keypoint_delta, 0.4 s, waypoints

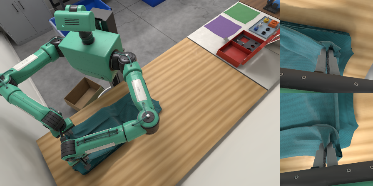R -481 944 300, -1 100 -1, -77 -1 -64, 5. L -359 939 156, -1 100 -1, -78 -1 -63, 4. Base. Camera 1900, -6 86 51, 100 7 0

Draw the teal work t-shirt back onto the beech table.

R532462526491502494484498488 L531464526486498488493501494 B500500500
